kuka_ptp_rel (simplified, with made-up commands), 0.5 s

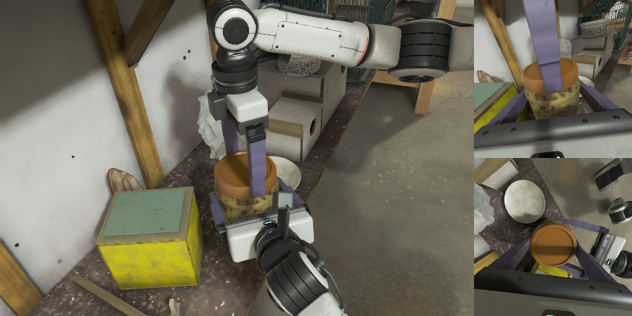R joints 79 2 -55 52 59 -107 -9, 588 -60 169, 1 1 -100, -76 65 0, 113. L joints 17 4 -26 95 -138 38 -32, 588 -60 111, 66 -70 -26, -73 -68 -2, 118. Torso joints 223. Camera 324 369 583, 43 -67 -61, -87 -48 -9

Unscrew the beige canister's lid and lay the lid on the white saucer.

R: PTP_REL {A1 1.59, A2 1.16, A3 -3.94, A4 0.16, A5 4.29, A6 1.60, A7 -51.14}
R: GRIP(86.0)
L: PTP_REL {A1 -0.01, A2 -0.04, A3 0.00, A4 0.01, A5 -0.06, A6 0.03, A7 0.01}
L: GRIP(107.8)
